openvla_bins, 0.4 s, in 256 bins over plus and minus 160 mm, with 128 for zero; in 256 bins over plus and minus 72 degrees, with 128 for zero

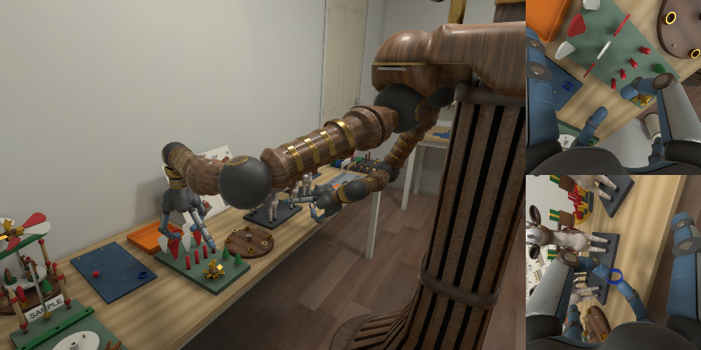R 215 137 1394, -44 28 85, -3 95 -33, 25, tips 0 -22 162, 127 0 172, 0 23 163, -132 0 169. L -263 202 1070, 2 94 35, 68 -27 68, 39, tips 0 30 163, 143 0 160, 0 -29 163, -146 0 157. Base. Camera 711, -2 -93 -35

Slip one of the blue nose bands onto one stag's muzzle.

92 95 72 140 107 142 14 128 128 128 128 128 128 128 128 128 128 128 128 128 128 128 128 128 128 52 128 128 128 128 128 128 128 128 128 128 128 128 128 128 128
